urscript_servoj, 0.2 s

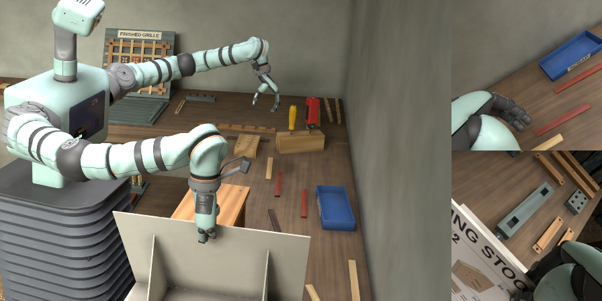R joints 88 54 -52 47 121 -133 140, 627 -356 283, -7 50 -86, 11 -86 -51, 0, tips 13 33 104, 18 42 105, 3 43 105. L joints 54 82 -24 78 121 -108 67, 520 468 282, -26 -32 -91, -88 -30 36, 55, tips 13 -5 105, 17 -73 106, 3 -73 105. Torso joints 239. Base. Camera 942 -1226 893, -29 87 -41, 95 32 2
servoj([1.5308, 0.9369, -0.9123, 0.8174, 2.1133, -2.3160, 2.4456]) # right
rq_move(255) # right
set_thumb([0.013, 0.033, 0.104]) # right
set_index([0.018, 0.042, 0.105]) # right
set_middle([0.003, 0.043, 0.105]) # right
servoj([0.9359, 1.4226, -0.4249, 1.3566, 2.1069, -1.8806, 1.1695]) # left
rq_move(81) # left
set_thumb([0.013, -0.005, 0.105]) # left
set_index([0.017, -0.073, 0.106]) # left
set_middle([0.003, -0.073, 0.105]) # left
set_torso([0.239])
set_base([0.000, 0.000, 0.0000])

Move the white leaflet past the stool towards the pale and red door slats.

servoj([1.5680, 1.0302, -0.9425, 0.9395, 2.2771, -2.4293, 2.5785]) # right
set_thumb([0.018, 0.067, 0.082]) # right
set_index([0.015, 0.017, 0.090]) # right
set_middle([0.005, 0.030, 0.097]) # right
servoj([0.9339, 1.4242, -0.4240, 1.3592, 2.1073, -1.8793, 1.1700]) # left
set_index([0.018, -0.073, 0.105]) # left
